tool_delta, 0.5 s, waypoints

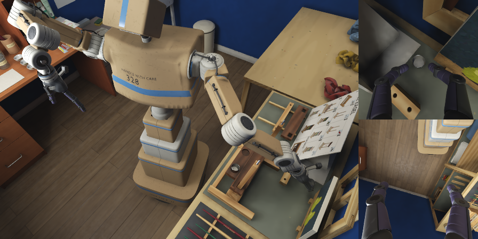R -498 698 644, 0 100 0, 94 0 -34, 126, tips 0 -74 146, 0 74 147. L 506 1034 440, 59 81 3, 5 0 -100, 42, tips 0 30 146, 0 -29 147. Base. Camera 1100, -5 79 62, 100 6 0

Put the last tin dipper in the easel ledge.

R500501500 L499501531500499500488t500490500i500505500 B500500500
